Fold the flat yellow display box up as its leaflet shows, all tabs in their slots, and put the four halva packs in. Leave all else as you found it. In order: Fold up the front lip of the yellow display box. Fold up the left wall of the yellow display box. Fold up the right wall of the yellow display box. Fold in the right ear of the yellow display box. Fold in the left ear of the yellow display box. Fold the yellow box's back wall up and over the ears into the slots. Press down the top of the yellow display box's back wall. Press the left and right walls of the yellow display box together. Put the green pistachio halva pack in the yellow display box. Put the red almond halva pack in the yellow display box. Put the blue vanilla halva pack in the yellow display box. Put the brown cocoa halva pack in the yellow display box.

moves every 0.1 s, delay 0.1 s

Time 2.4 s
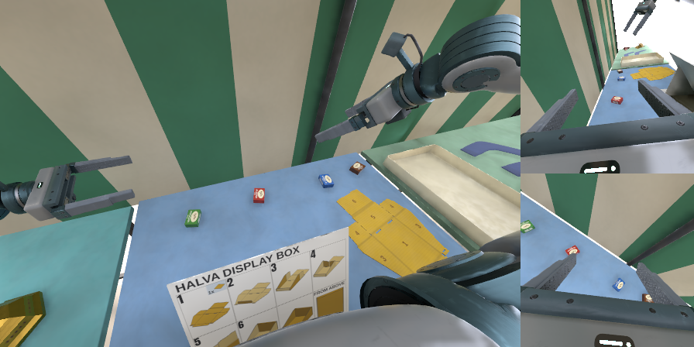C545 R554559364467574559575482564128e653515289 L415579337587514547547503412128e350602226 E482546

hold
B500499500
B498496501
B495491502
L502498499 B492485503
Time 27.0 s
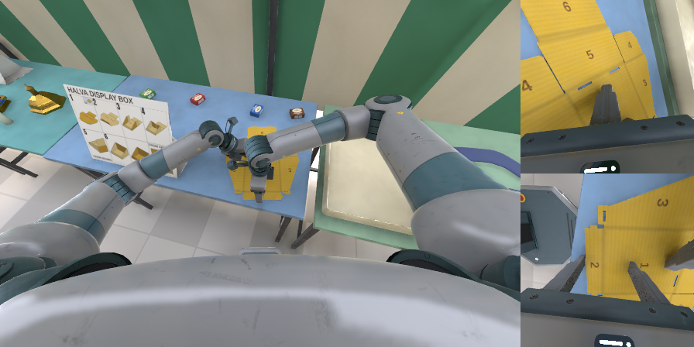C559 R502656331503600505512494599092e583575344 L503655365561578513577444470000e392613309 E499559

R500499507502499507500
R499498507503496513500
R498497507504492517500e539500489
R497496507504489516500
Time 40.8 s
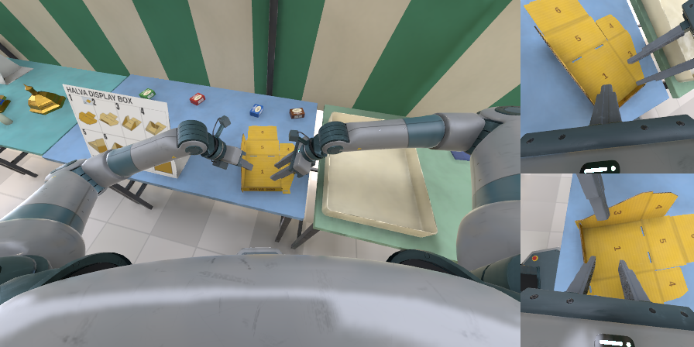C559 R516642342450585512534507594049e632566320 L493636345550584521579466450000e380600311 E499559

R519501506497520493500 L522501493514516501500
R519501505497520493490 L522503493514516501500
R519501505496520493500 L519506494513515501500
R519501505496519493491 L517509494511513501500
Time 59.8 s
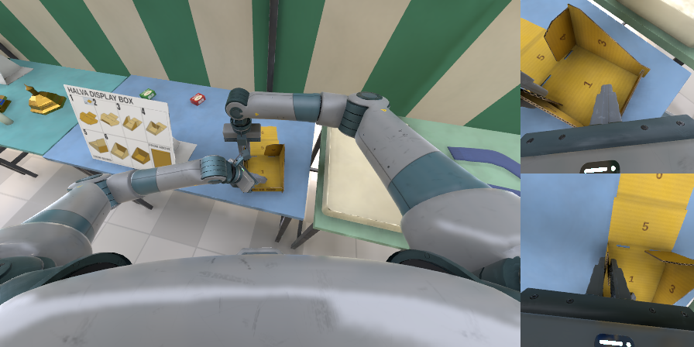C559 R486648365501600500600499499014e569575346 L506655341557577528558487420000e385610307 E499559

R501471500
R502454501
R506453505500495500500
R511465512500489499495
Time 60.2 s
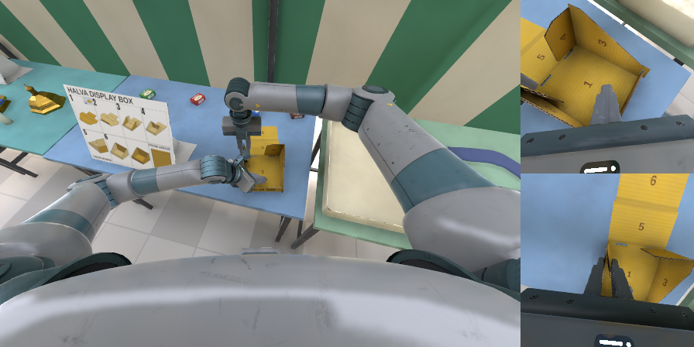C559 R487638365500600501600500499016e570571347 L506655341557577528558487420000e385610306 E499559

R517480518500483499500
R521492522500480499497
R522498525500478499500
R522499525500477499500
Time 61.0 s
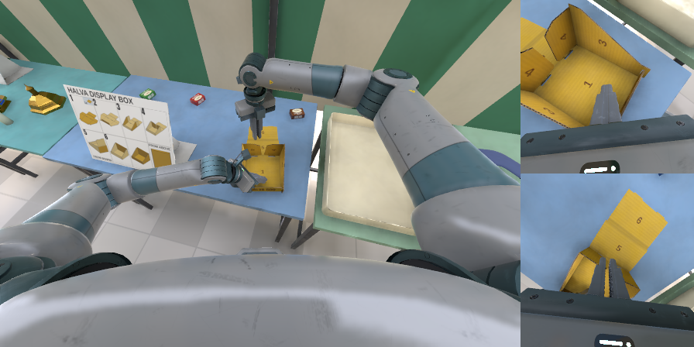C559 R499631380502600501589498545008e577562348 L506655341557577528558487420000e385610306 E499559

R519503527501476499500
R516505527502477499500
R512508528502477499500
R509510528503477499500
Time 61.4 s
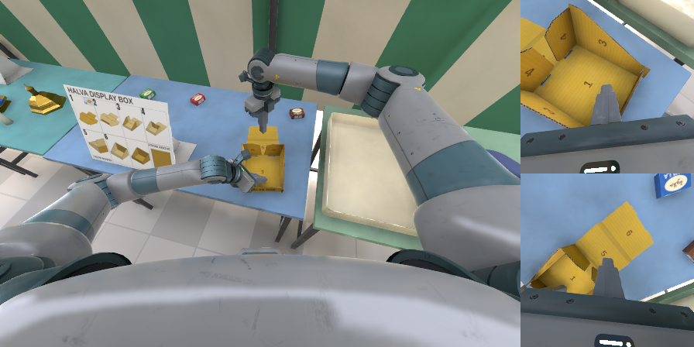C559 R506633389502600503573496568000e579560348 L506655341557577528558487420000e385610306 E499559

R506513529503477499500
R503515529503477499500
R501517530503477499500
R500518531504477499500
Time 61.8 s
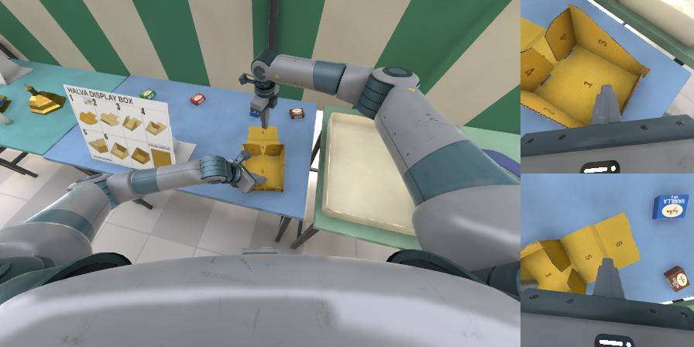C559 R507637400503600506552494585000e576561348 L506655341557577528558487420000e385610306 E499559

R500518531504478499500
R500518531504478499500
R499517531504477499500
R499518531504477499500
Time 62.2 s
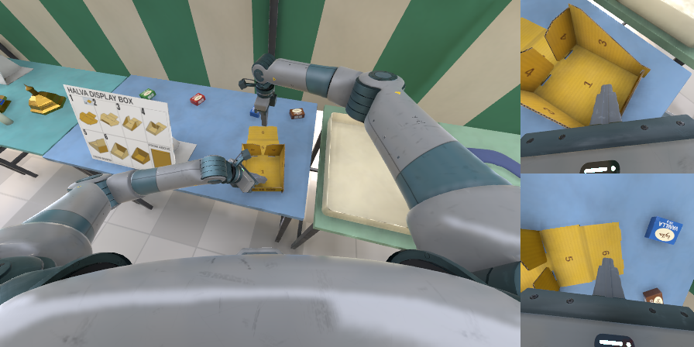C559 R507644412501599510524490597000e569564348 L506655341557577528558487420000e385610306 E499559

R499518531504477499500
R499519530504478499500
R499518525503481499500
R500518519503485499500
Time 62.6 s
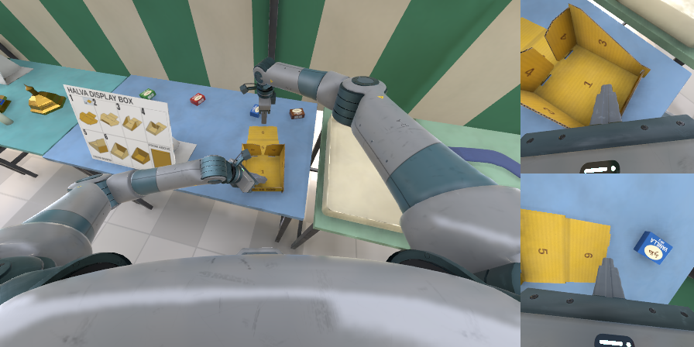C559 R507651422499599514498486599000e560567348 L506655341557577528558487420000e385610306 E499559

R500518510502491499500
R500518503502496498500
R501512500
R501506499
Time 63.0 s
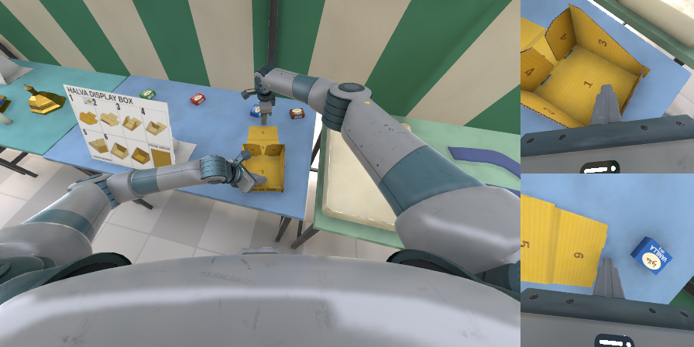C559 R507656425500599515490485598000e556570347 L506655341557577528558487420000e385610306 E499559

hold
hold
R502501496
R502500492500499500500
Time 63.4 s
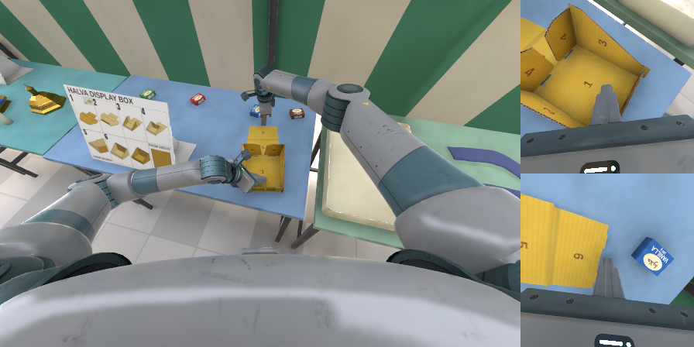C559 R507657425500599516490484598000e556570347 L506655341557577529558487420000e385610306 E499559

R502500489
R502500489
hold
R501499494498500501500
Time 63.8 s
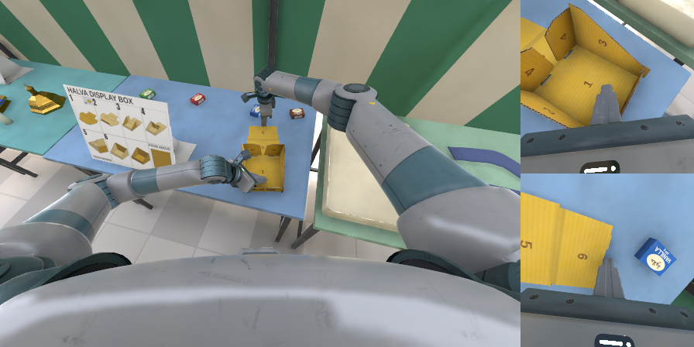C559 R507657422500599517489483598000e560570347 L506655341557577528558487420000e385610306 E499559

R501497495497499507500
R501494495495498514500
R501492495493499519500
R501491495492501521500
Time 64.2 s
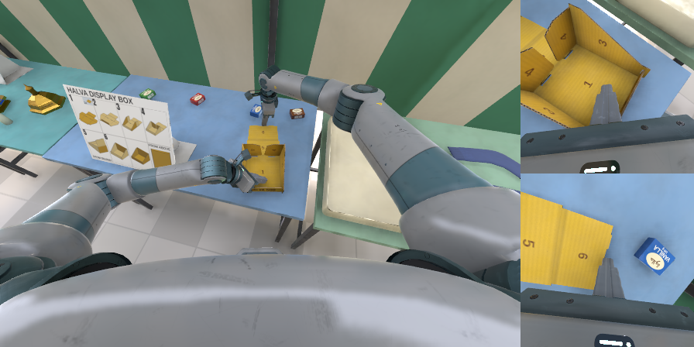C559 R507656422490598515489484598000e564571347 L506655341557577528558487420000e385610306 E499559

R501491494491504521500
R501490494492507520500
R501487494492510518500
R501484494493511515500
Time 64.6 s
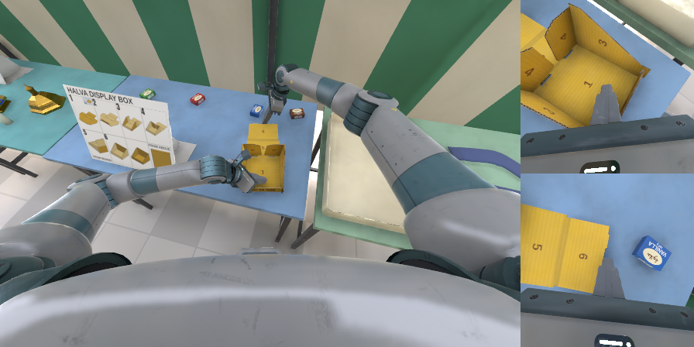C559 R507652422467594508498491600000e573574345 L506655341557577528558487419000e385610306 E499559

R501476492495508509500
R501469489
R501462484
R501458479
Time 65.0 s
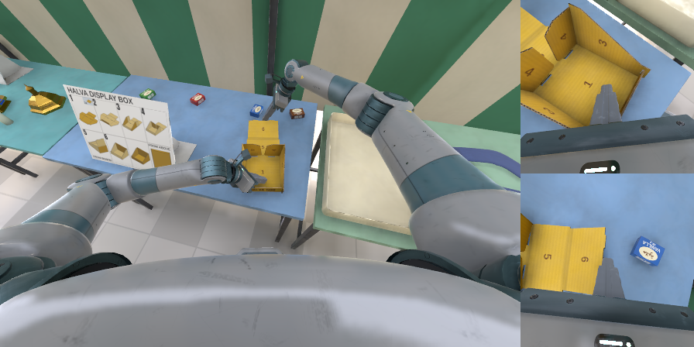C559 R507644419458591507508496600000e581574344 L506655341557577528558487420000e385610306 E499559

R501457473498499500500
R501458467497498501500
R501461463496498501500
R501467459494497501500
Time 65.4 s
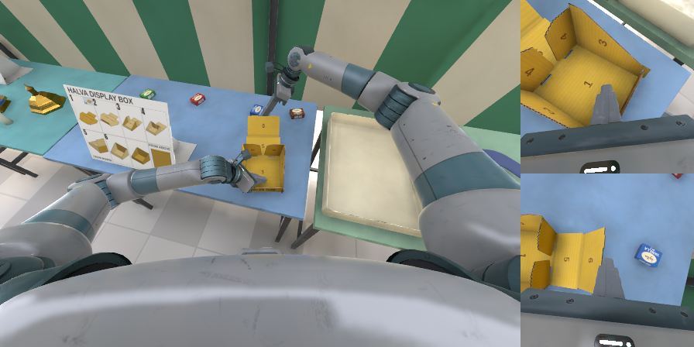C559 R507630411458591506507497600000e591568343 L506655341557577528558487420000e385610306 E499559

R500473456493496500500
R500479454493495500500
R500485452495496500500
R500489452
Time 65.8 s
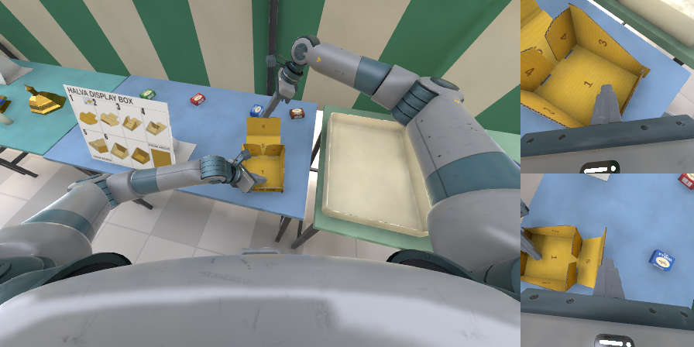C559 R507621396458591498503503600000e599564342 L506655341557577528558487420000e385610306 E499559

R500493453499499500500
R500496455501499500500
R500499459503499500500
R501501464504499500500
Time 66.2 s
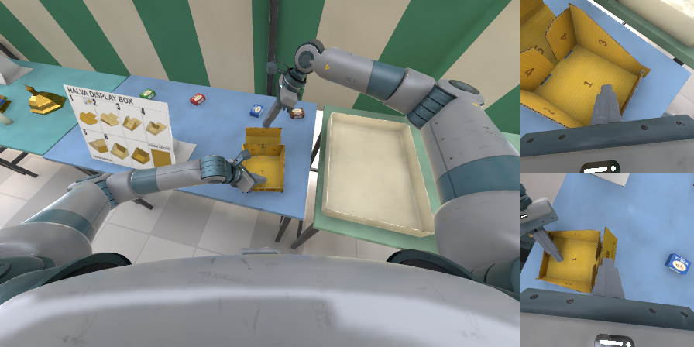C559 R507618380458591498502503600000e607563338 L506655341557577528558487420000e385610307 E499559

R501502475
hold
hold
hold
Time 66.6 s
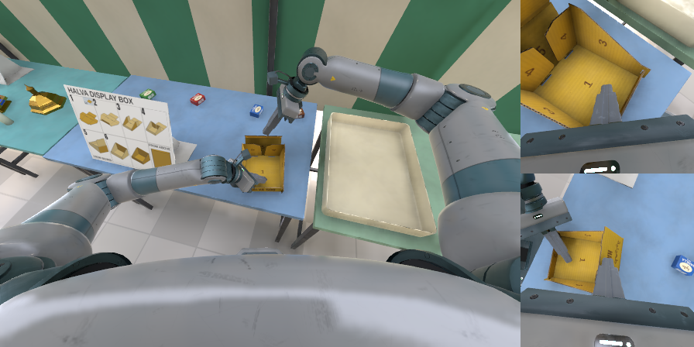C559 R507619373458591501501500600000e612564336 L506655341557577528558487420000e385610307 E499559

hold
R495502498495500500528
R492505498490500500540
R491512502486500500540
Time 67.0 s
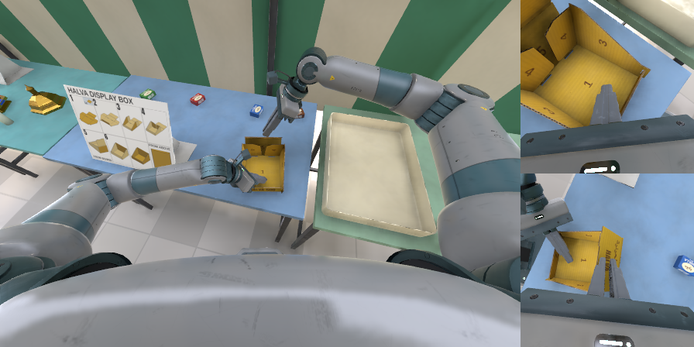C559 R506619372458591498501503600024e611564336 L506655341557578528558487420000e385610307 E499559

R495519508484500500540
R498526512483500500540
R500529513483500500535
R500530511484500500500
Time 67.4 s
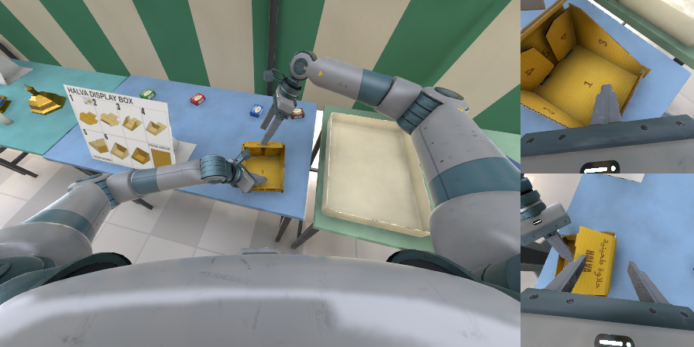C559 R504626375458588480501522597103e604568339 L506655341557577528558487420000e385610307 E499559

R500528507486500500493
R500523501489501500500
R500515496493501500478
R500507491
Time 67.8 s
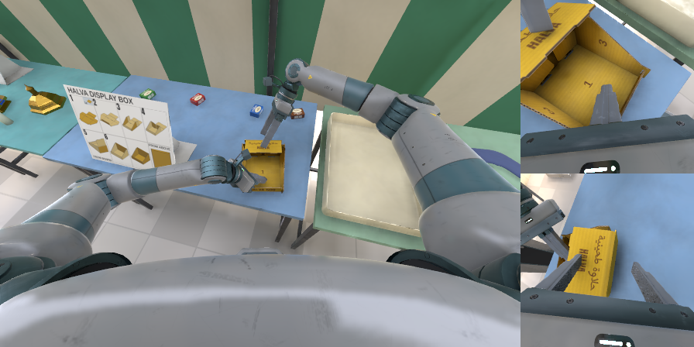C559 R505635377457583464501540592084e594574341 L506655341557577528558487420000e385610306 E499559

R500502486501500500484
R500499484503500500500
R501499483504500500494
R501501486505500500500
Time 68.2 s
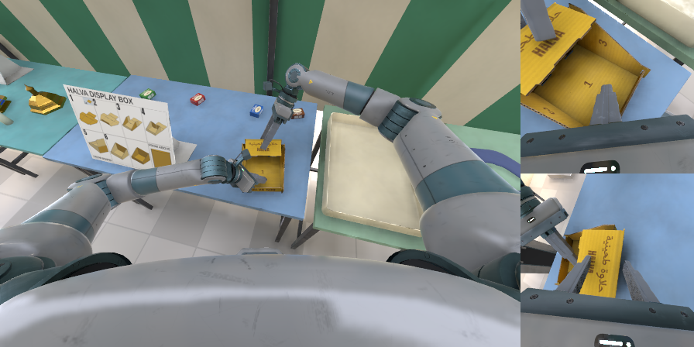C559 R504635372457583465501539592062e596575340 L506655341557577528558487420000e385610306 E499559

R501505490507500500496e513498496
R500510495511500500500
R500514498514500500494
R500518500516500500500
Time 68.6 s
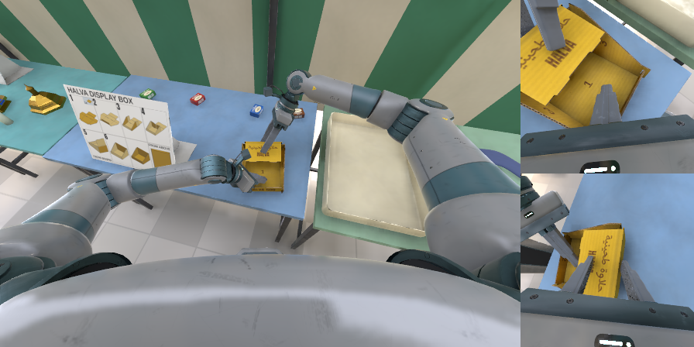C559 R504637369457587474501529596053e601574338 L506655341557577528558487420000e385610307 E499559

R500520502517500500494
R500521503517500500500
R500523503515500500495
R500523504512500500500
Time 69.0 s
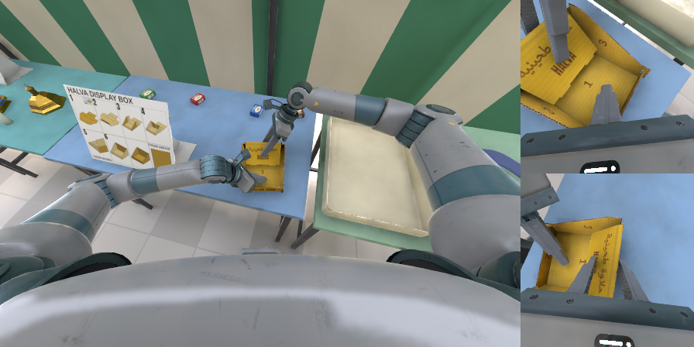C559 R504644370458590491501510599043e606576335 L506655341557577528558487420000e385610307 E499559

R500523503509500500496
R500519504
R500514503503500500494
R500506503
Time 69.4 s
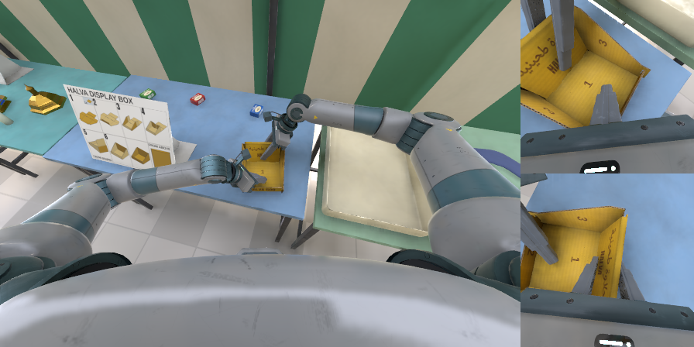C559 R504651371457591500501500600033e608580333 L506655341557577528558487420000e385610307 E499559

R500499503500500500492
R500495505
R500492506501500500490
R500490507502500500490
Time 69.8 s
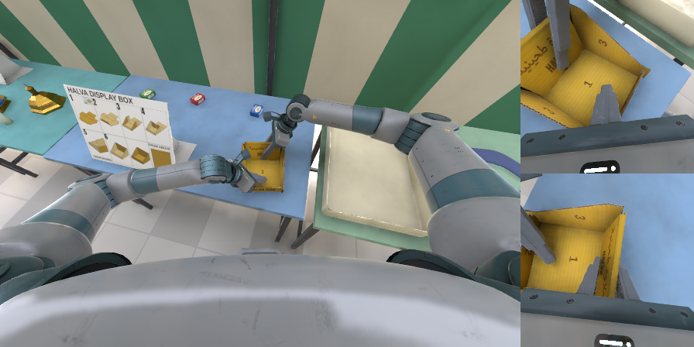C559 R505651372458591498501502600027e607580333 L506655341557577528558487420000e385610307 E499559

R500490506503499500490
R500491506502499500490
R500494504501499501491
R500497502501500501500
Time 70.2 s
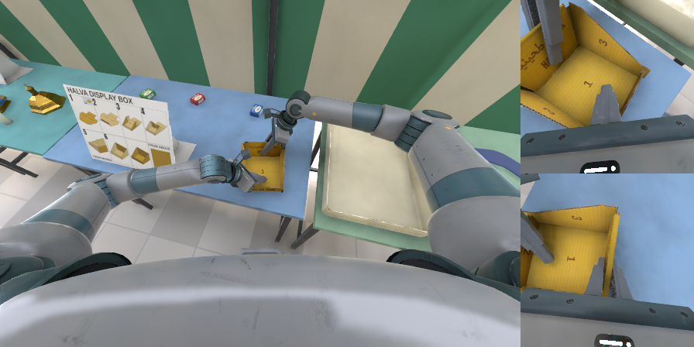C559 R504649374458591500501501600011e607579334 L506654341557577529558487420000e385610307 E499559

R500499501 L499507499
L498490501
R501499500500499501497 L497470504
R501499499 L495451509
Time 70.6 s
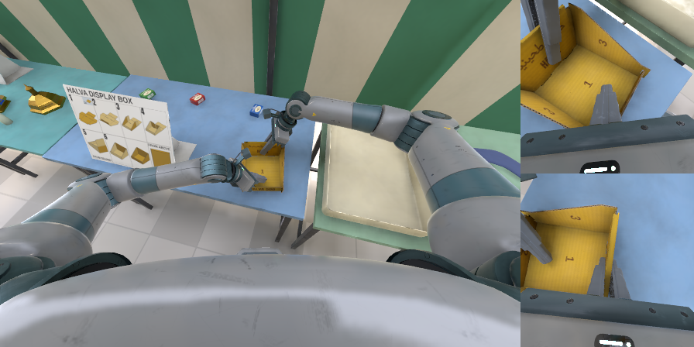C559 R504649374458591501501500600009e607579333 L505653341556578528559487420000e385610307 E499559

L494443513500500501500e498466528
R500501497500500500500 L492448520500501503500
L490457528500502505500
R500501499 L487469538500503507500
